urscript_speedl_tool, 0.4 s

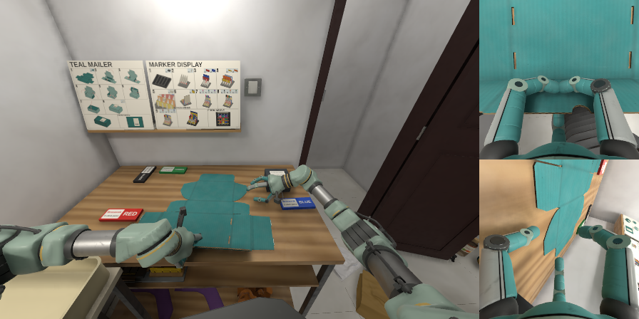R 62 504 571, -86 47 17, -37 -83 42, 69, tips 0 -43 146, 37 21 145, -37 22 146. L -175 530 320, 2 87 49, 89 -24 39, 1, tips 0 6 132, 6 -3 131, -10 -7 132. Base. Head -12 30. Camera 559, 0 51 86, 100 0 0

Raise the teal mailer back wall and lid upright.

speedl(in_tool([0.003, 0.000, 0.007, 0.00, 0.00, 0.00]), a=5) # right
rq_move(130) # right
set_thumb([0.000, 0.000, 0.000]) # right
set_index([0.000, 0.000, 0.000]) # right
set_middle([0.000, 0.000, 0.000]) # right
speedl(in_tool([0.039, 0.021, -0.148, 0.21, -0.37, -0.01]), a=5) # left
rq_move(241) # left
set_thumb([0.000, 0.000, 0.000]) # left
set_index([0.000, 0.000, 0.000]) # left
set_middle([0.000, 0.000, 0.000]) # left
set_base([0.000, 0.000, 0.000])
set_head([0.00, 0.00])
